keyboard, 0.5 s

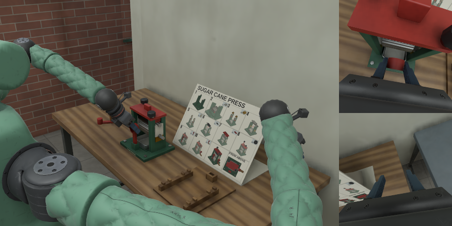R 406 579 928, 48 82 31, 55 0 -84, 58. L -157 666 1264, 45 81 36, 63 0 -78, 41. Base. Camera 784, 0 42 91, 100 0 0

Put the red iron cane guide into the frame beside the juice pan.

L> f4 x10
